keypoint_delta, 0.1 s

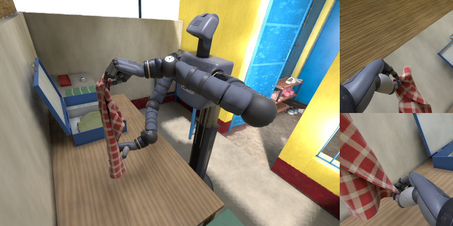R -227 639 556, -35 47 -81, -93 -15 32, 0, tips 15 44 121, 22 56 124, 4 55 123, -12 55 122, -28 57 109. L -201 226 553, -70 71 -10, 70 71 11, 0, tips 16 -40 123, 17 -55 125, 7 -45 63, -10 -43 56, -22 -42 51. Base. Camera 806, 4 52 85, 100 -7 0

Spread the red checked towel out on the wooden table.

R500500500t503518490i498486494m501495498r500498500l500498500 L500500500t503472486i505528485m500500500r499501501l500500500 B500500500
